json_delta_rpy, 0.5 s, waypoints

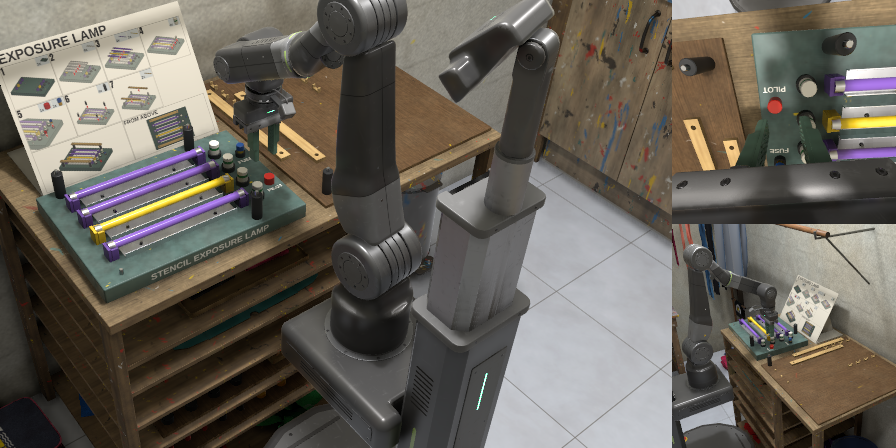R 435 -26 123, 0 1 -100, 0 100 1, 33. Base. Camera -704 769 1135, 57 -50 -65, -63 -78 5

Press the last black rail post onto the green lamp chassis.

{"arm": {"position": {"x": -67.0, "y": -116.6, "z": -11.1}, "rotation": {"roll": -0.5, "pitch": 0.2, "yaw": 0.0}}, "base": {"forward": -0.1, "left": -0.2, "turn_left": 0.0}}
